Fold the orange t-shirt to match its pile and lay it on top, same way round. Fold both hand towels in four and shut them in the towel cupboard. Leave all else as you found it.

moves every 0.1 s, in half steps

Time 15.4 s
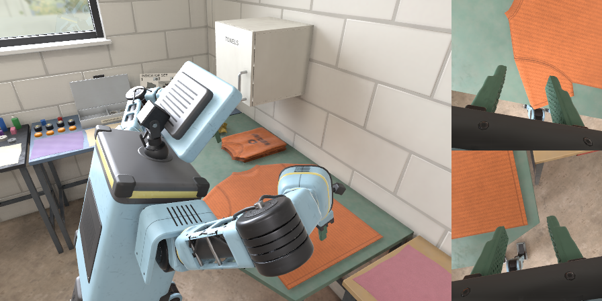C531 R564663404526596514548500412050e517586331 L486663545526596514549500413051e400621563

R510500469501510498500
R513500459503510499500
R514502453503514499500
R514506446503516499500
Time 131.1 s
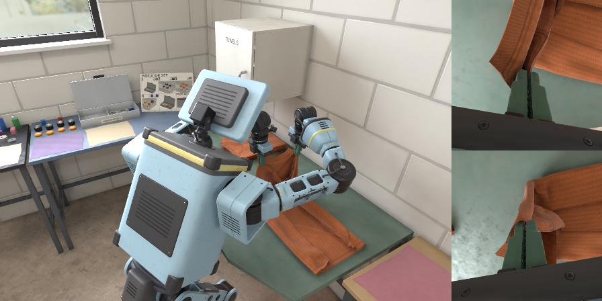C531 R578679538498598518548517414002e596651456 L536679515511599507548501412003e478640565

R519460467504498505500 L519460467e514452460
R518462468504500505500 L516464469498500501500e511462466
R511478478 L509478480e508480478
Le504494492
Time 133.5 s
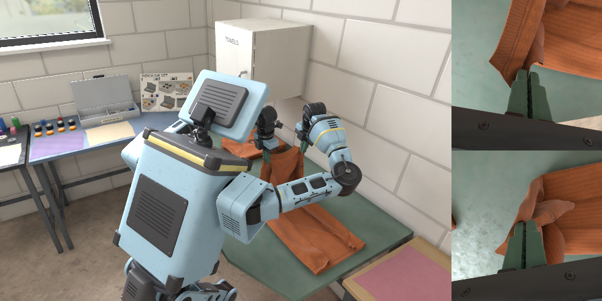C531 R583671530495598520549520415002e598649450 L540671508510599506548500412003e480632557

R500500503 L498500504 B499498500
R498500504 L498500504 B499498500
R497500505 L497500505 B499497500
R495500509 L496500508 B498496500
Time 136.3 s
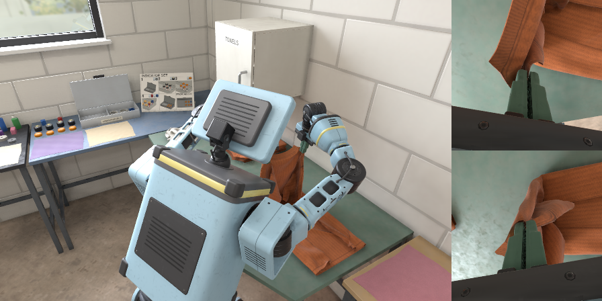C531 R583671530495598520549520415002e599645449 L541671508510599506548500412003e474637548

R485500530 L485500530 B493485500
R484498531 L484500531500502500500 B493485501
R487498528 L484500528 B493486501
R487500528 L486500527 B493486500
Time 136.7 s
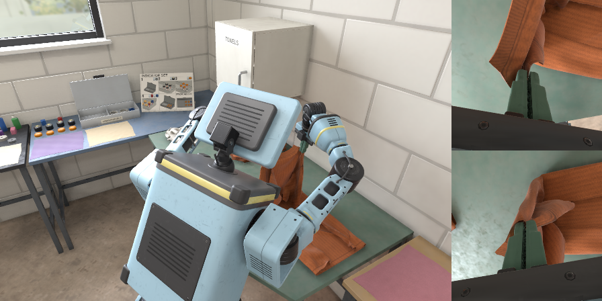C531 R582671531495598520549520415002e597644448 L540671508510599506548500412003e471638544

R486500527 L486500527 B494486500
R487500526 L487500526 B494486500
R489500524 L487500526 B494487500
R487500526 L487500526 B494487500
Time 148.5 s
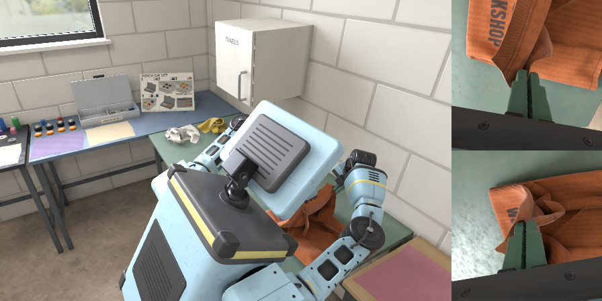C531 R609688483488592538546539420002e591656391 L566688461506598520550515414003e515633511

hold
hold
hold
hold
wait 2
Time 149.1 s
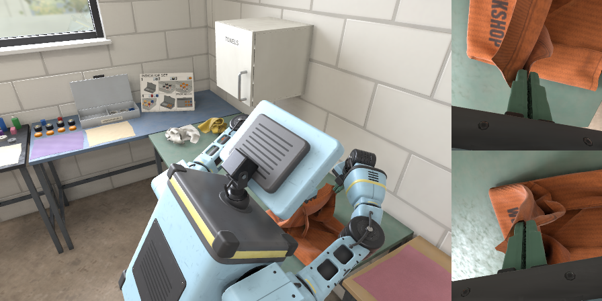C531 R608688483488592538546539420002e591656391 L566688461506598520550515414003e515633511

R508516486502500501500 L508516486502500501500
R515534472504498500500 L515532472504500502500
R519542465506498501500 L520540463505500503500
R518540467506498501500 L520540463504498502500
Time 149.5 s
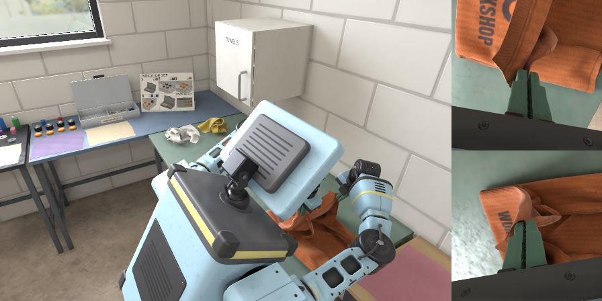C531 R612695477487591540547541422002e595661384 L570695455504597523550518415003e521635506

R517538468 L518538467504498502500
R517536468504498500500 L517538468504500502500
R516534470506500501500 L516534470504500502500
R515532472505500503500 L515530472504500500500
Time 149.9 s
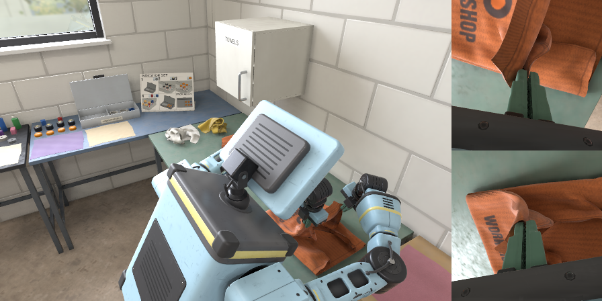C531 R615703471487589544547544424002e600668375 L573703448503597525550521416003e528639499

R513528475505498503500 L513528475506500501500
R512528474508498502500 L513528475506498501500
R513528475508500502500 L514530474504498500500
R514530474505500503500 L514530474504500500500
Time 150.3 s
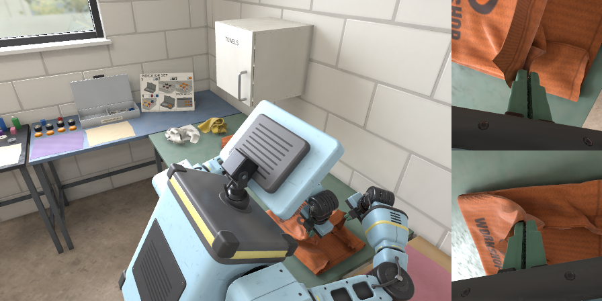C531 R618709466485587548547548426002e602674367 L576709443502596529551524417003e534642491

R514530474505500503500 L513528475506500501500
R512528474506498501500 L513528475
R513528475508498502500 L513528475504500502500
R513528475507500504500 L512528477506498501500
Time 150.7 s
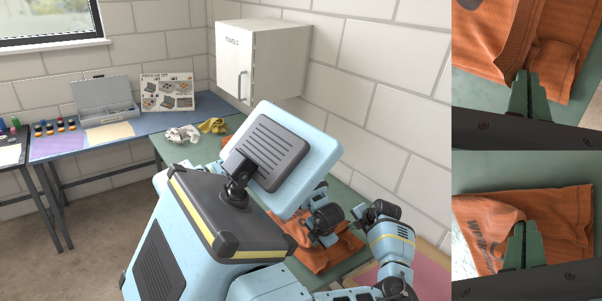C531 R621715460483584552547553429002e603679360 L579715438501595532550528418003e538646484

R513528475507500504500 L513526475506498501500
R512526477510498503500 L513526475505500503500
R512526477510498503500 L512526477505500503500
R512524479507500504500 L512524479506500501500
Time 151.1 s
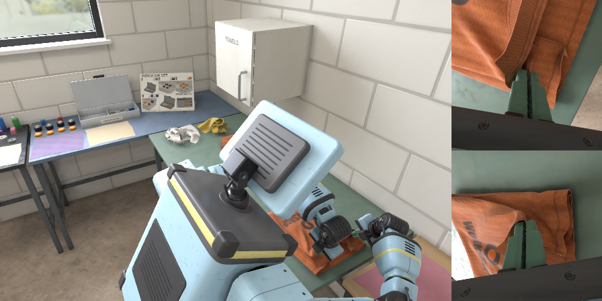C531 R624722455480580557546559433002e603684354 L582722432498593537551533420003e542650475

R508516486504500502500 L507514488
hold
R500498500 L500500500
L500500500
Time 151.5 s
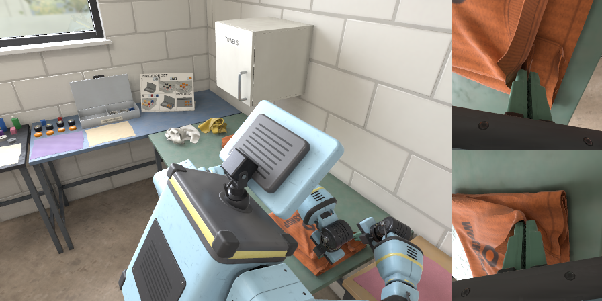C531 R625723454480579558545560434002e603686352 L583723431499592538551533420003e543652473

hold
hold
hold
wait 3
Le501510503
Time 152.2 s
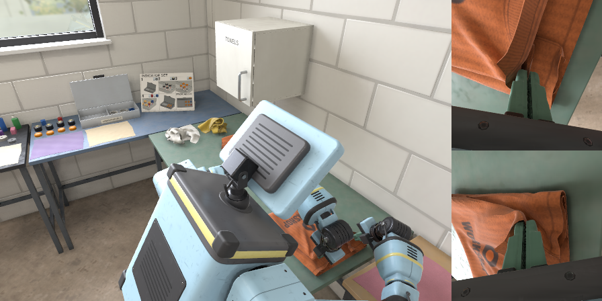C531 R625723453480579558545560434002e603686352 L583723431499592538550533420003e543652473

Le502524505
Le502528505
R503504495502500501500 L503504495502498501500
R507512488 L504510489e506520485
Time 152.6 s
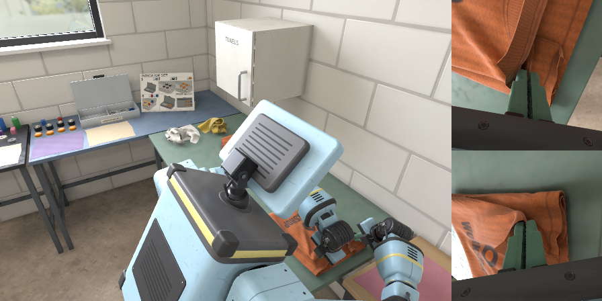C531 R625724453480579558545560434002e603686351 L583723430498592539551534421003e543656473

R511512483504500502500 L504512484504500502500
R512512482505498503500 L507512483
R511512483 L507510483502500501500
R511514483504500502500 L506512485502498501500
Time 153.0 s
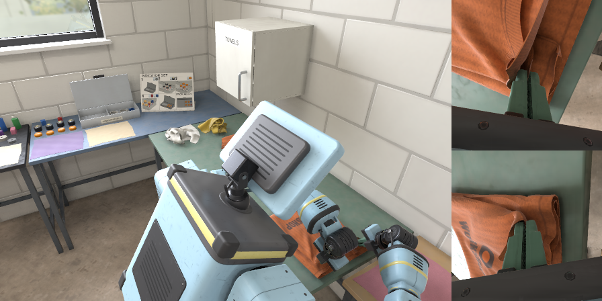C531 R628726449478577560545563437002e602688348 L585726427497592540551536422003e545659468

R508508489 L504510489
hold
hold
hold
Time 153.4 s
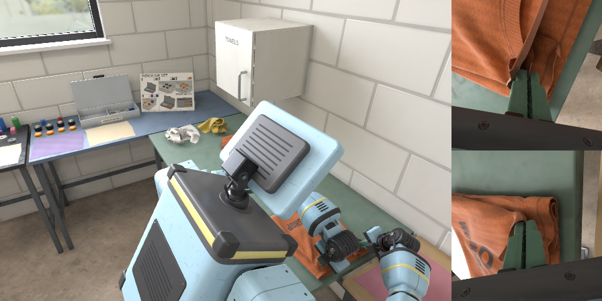C531 R629727448478576561544564437002e602689347 L585727426496591540551536422003e545660466

hold
R500500500500500500510 L500500500500500500510
R500500500500500500506 L500500500502500501506
hold
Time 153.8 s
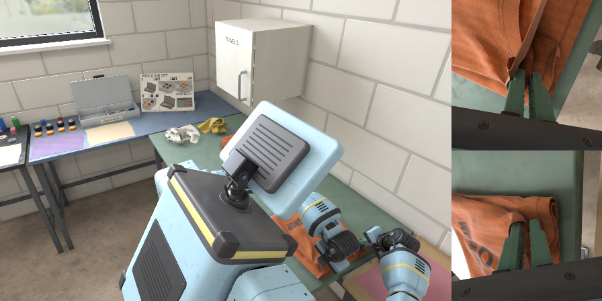C531 R629727448478576561544564437006e602689347 L585727426496591541551537422007e545660466

L500500500500500500500
L500500500
hold
R500500500500500500508 L500500500500500500507
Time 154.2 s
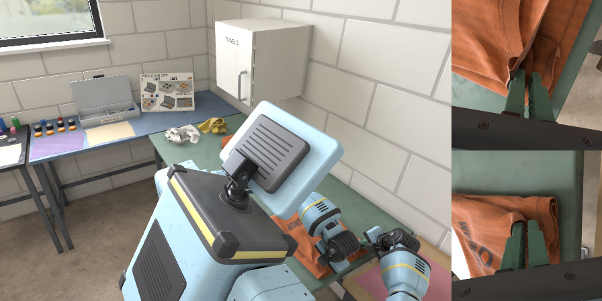C531 R629727448478576561544564437006e602689347 L585727426496591541551537422007e545660466

hold
hold
hold
R500500500500500500506 L500500500500500500506
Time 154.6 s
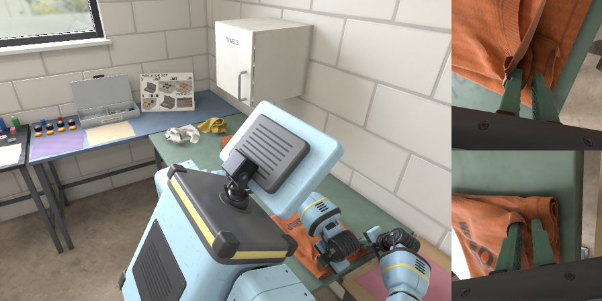C531 R629727448478576561544564437014e602689347 L585727426496591541551537422014e545660466

hold
R502498496 L502498496498500499500
R509492484497500501500 L509492484495502497500e499508497
R517484473494500499504 L514486474493502496504e499520493
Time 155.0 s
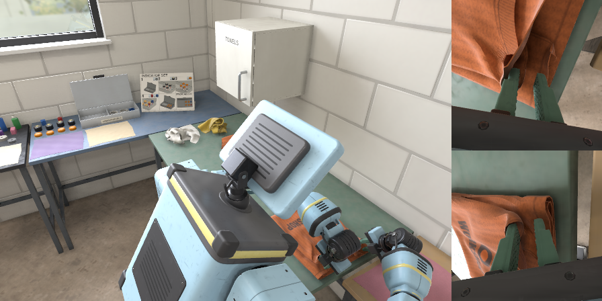C531 R630725446478577560544563436024e602688346 L586726424498592538551534421024e545661466

R520482468495500497500 L515484469491502495500e502524492
R516482470493500496506 L512482474491502495506e502520496
R509470484489502494500 L507472488492502493500
R504460497486502492505 L504464497489504494505
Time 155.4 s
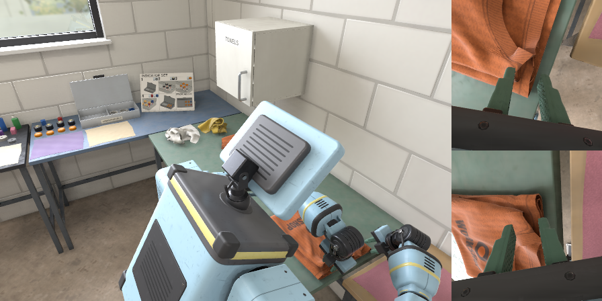C531 R633720441481581555546557432035e604684344 L588720419502595532551527418035e545664466

R500464500484502491500 L502462501488504493500
R499464502484502491505 L500460500488502493505
R499462502486502492500 L500460500489502494500
R502466501488502493500 L500466500491502495500
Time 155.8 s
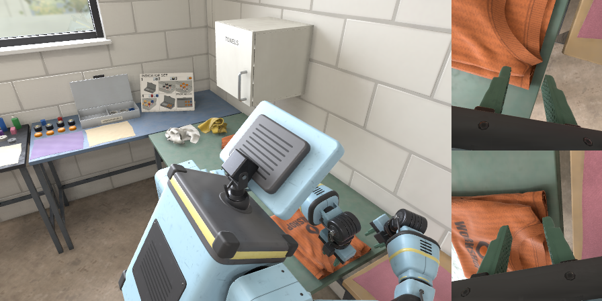C531 R633712441488588546548546425040e606677347 L589712419507597524550517415040e544660472

R500482500493502496500 L498482499
L500496500498500499500
hold
R503500499
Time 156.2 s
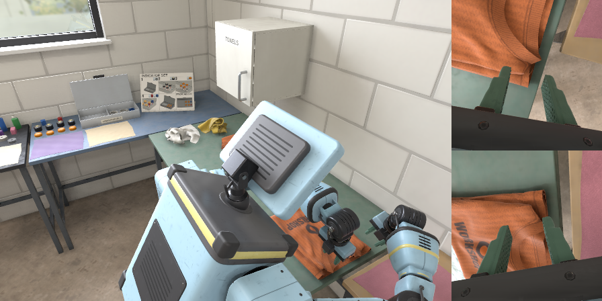C531 R633711441489589544548543424040e606675348 L588710419508597522550515415040e544659473

hold
hold
B500503500
B501507500
B501511500
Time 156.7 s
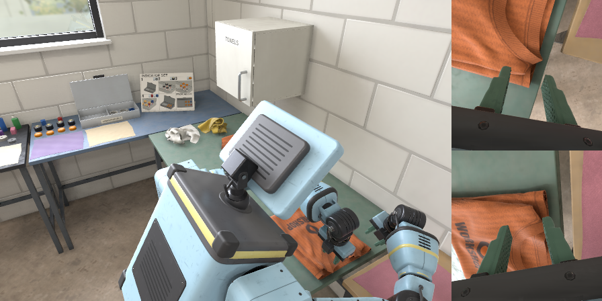C531 R633710442489589544548544424040e605675349 L588710420508597522550515415040e543659474

B501514500
B501518500
B502521500
B503525500
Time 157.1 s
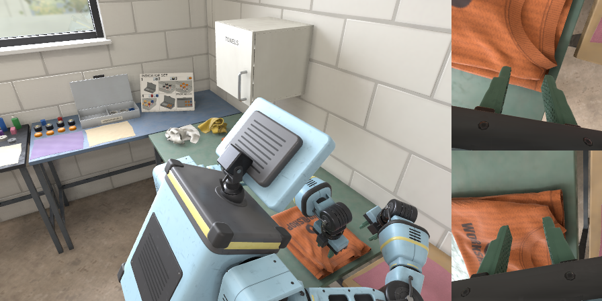C531 R629710449489589544548544424040e602675356 L585710427508597522550515415040e540659481

B503528500
R499500502 B502530500
B502532499
B503534499
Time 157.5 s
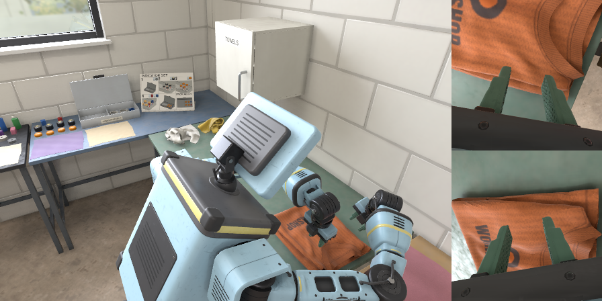C531 R624710461489589544548544424040e597675368 L579710439508597522550515415040e535659493

B504536500
B504537500
B503538500
B503538500
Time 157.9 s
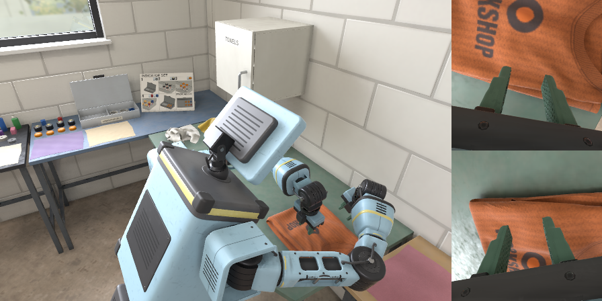C531 R618711476489589544548544424040e590675383 L573711454508597522550515415040e528659508

B503537500
B503537500
B503536500
B503534500
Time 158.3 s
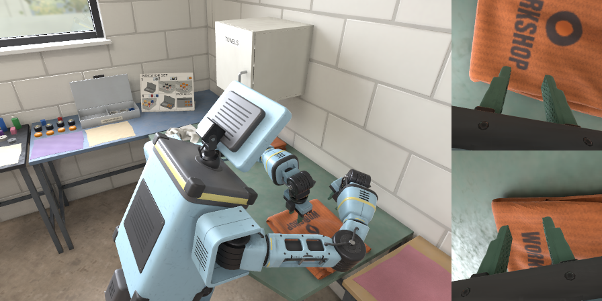C531 R612710489489589544548544424040e584675398 L567711468508597522550515415040e522659523

B503532499
B503530499
B503528500
B502525500
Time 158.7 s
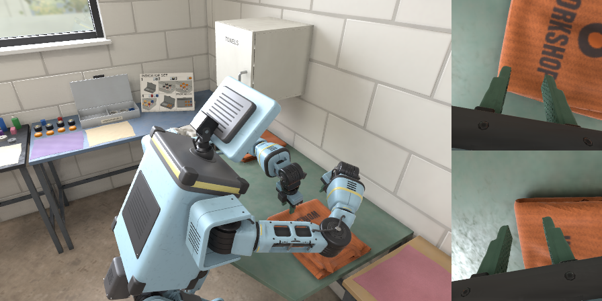C531 R606710503489589544548544424040e578675410 L561710482508597522550515415040e516659536

B502521500
B502518500
B501515500
B501511500
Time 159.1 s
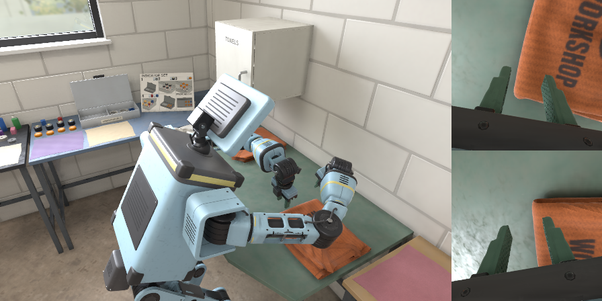C531 R602710511489589544548544424040e575675418 L558711489508597522550515415040e513659543

B500507500
hold
hold
hold
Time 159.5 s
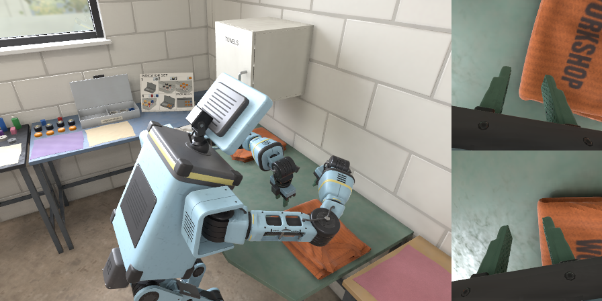C531 R601710512489589544548544424040e574675419 L557710491508597522550515415040e512659545

hold
hold
hold
hold
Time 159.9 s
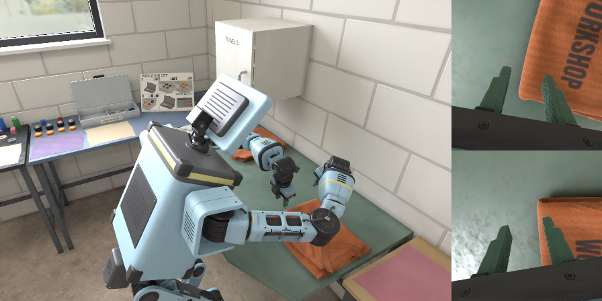C531 R601710512489589544548544424040e574675419 L557710491508597522550515415040e512659545

R496504500489502494503 L496504500493502496503
R490508501477504488505 L493508501486504492505
R485508506474502486500 L490508501482502490500
R486508504474502486503 L490508501483502489503
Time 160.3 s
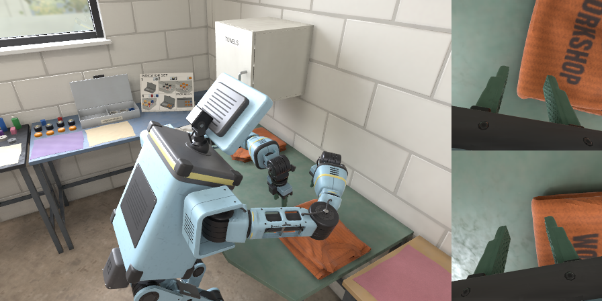C531 R599712513498595530550527417048e574672424 L555712491515598512549504413048e510661551

R488508501474504486500 L491508500483504489500
R487508500474504486500 L491508500482504490500
R486506501472504485500 L490508501482504490500
R487506502472504485505 L490508501484504491505
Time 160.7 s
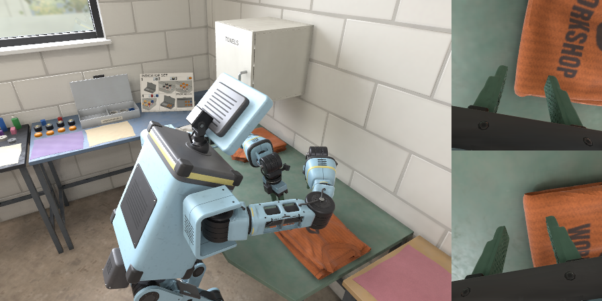C531 R596714513510599509549503413053e573668432 L553714491523597499546488412053e507665560

R487506502474504486500 L492506502484504491500
R487506500473504487500 L490506501482504490500
R487506502473504487500 L491506500482502490500
R487508502474504486504 L491510500482502490504
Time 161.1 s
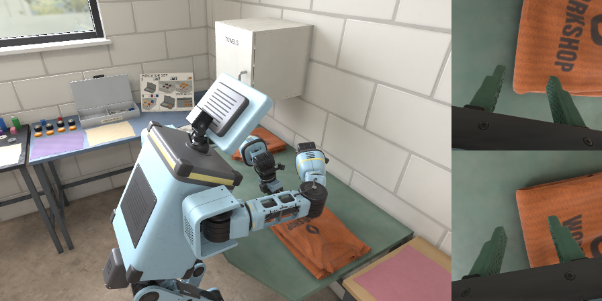C531 R594715513520597488545480413057e570665442 L551715491530594486542474413057e502670567

R491516500472504485500 L495518497480504487500
R495524497470504484500 L496526495476506485500
R495528497468502483500 L497530494474508486500
R495528497470502484503 L497528494474506486503
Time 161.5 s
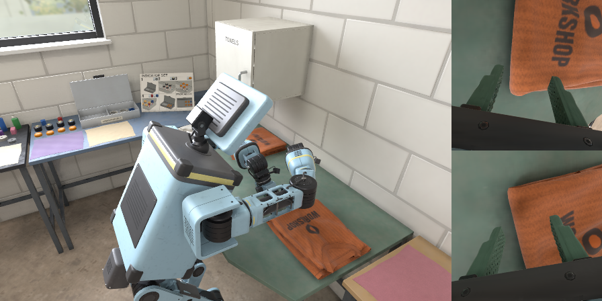C531 R592721513531589466539456419060e565665453 L550721490538587468534454418060e495680575

R495528497470504484500 L495526493474506486500
R495524497472504485500e463510555 L495524493475506487500
R496514500482502490500e476502532 L496516498486504492500
hold
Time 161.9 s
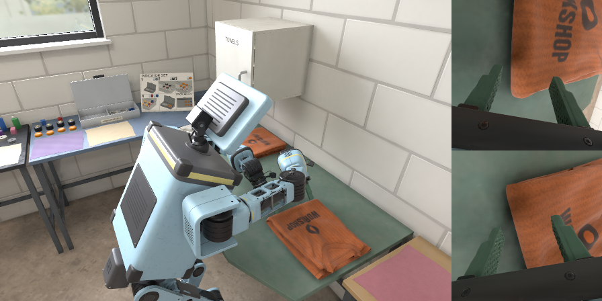C531 R591725512538579451532440427060e558667464 L549725489543578455528441424060e487689580

L501500498
hold
hold
hold
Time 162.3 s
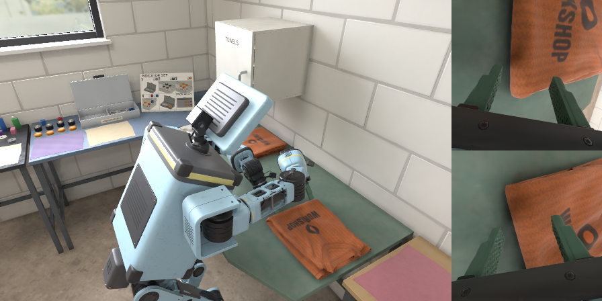C531 R591725512537579452532440427060e558667464 L549725489543578455528441424060e487689580

hold
hold
R499502502
hold
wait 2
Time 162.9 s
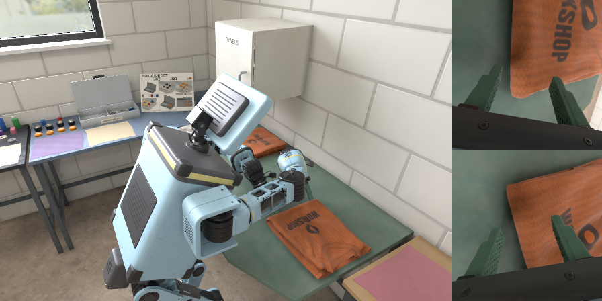C531 R591725512537579452532440427060e558668464 L549725489543578455528441424060e487689580

R502506496 L501508498498500499500
R505512491 L501516498
R506514489 L500520500
R506514489 L501516498
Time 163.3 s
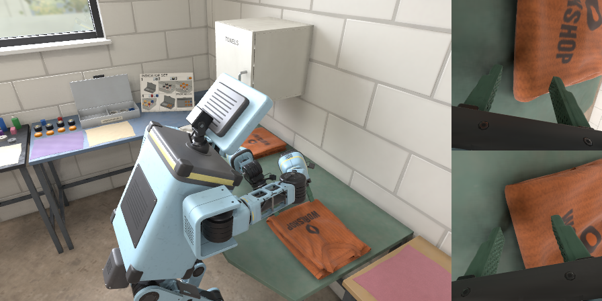C531 R592727511537579452532440427060e559669463 L550728489543578454528440425060e486691580

R507508488499500497500 L504510493
R508502486 L507504488e509496491
R509500484500500500500 L508502486
R510502482 L510500485
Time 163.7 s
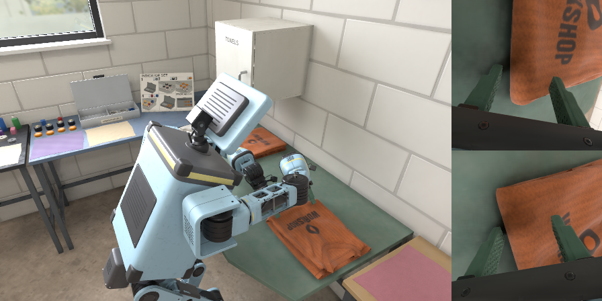C531 R594728508538579452532440427060e561669460 L551729487543578455528441424060e488691578

R509500484 L509500484
R509500484 L509500484
R509500484 L508500486
R508500486 L508502489
